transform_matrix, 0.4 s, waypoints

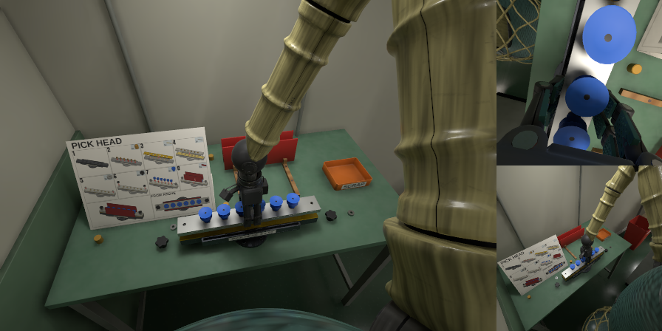R 526 -198 956, -1 -1 -100, 98 -19 -1, 56. Base. Head -22 44. Camera 128 -31 1575, 67 -27 -70, -37 -93 0
matrix: 0.189 0.982 -0.007 0.526 0.982 -0.189 -0.009 -0.198 -0.010 -0.005 -1.000 0.956; gripper: 0.056
base: 0.000 0.000 0.000
head: -0.384 0.768

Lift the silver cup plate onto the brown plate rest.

matrix: 0.252 0.968 -0.002 0.532 0.968 -0.252 0.002 -0.237 0.001 -0.003 -1.000 0.999; gripper: 0.046
